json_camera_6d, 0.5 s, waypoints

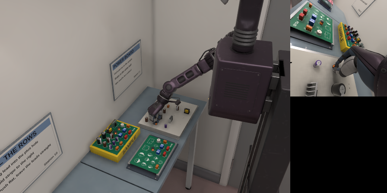R 56 134 1453, 3 81 59, -84 34 -43, 3, tips 12 28 104, 13 49 105, 6 36 57, -8 34 51, -18 33 46. Base. Camera 1792, -3 -81 -59
{"arm": {"position": [0.056, 0.134, 1.453], "rotation": [0.545, 0.480, -0.687, -0.838, 0.338, -0.429], "gripper": 0.003, "thumb": [0.012, 0.028, 0.104], "index": [0.013, 0.049, 0.105], "middle": [0.006, 0.036, 0.057], "ring": [-0.008, 0.034, 0.051], "little": [-0.018, 0.033, 0.046]}, "base": [0.000, 0.000, 0.000]}

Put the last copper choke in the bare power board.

{"arm": {"position": [0.056, 0.128, 1.449], "rotation": [0.545, 0.480, -0.687, -0.838, 0.338, -0.429], "gripper": 0.000, "thumb": [0.013, 0.038, 0.101], "index": [0.015, 0.039, 0.101], "middle": [0.006, 0.037, 0.054], "ring": [-0.008, 0.034, 0.048], "little": [-0.018, 0.035, 0.043]}, "base": [0.000, 0.000, 0.000]}
